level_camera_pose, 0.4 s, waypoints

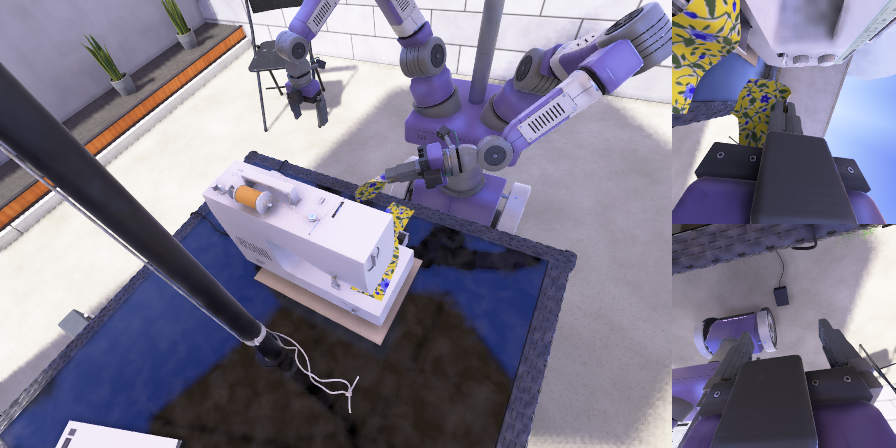R -189 636 914, 0 100 0, -86 0 51, 94. L 34 587 569, -97 24 9, -23 -97 2, 4. Camera 1477, -13 79 60, 99 17 0
R453659479500600500414500551094 L508647392403524509477403502004

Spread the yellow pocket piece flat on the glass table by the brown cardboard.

R453659478500600500414500551094 L487649404403522511478402503000
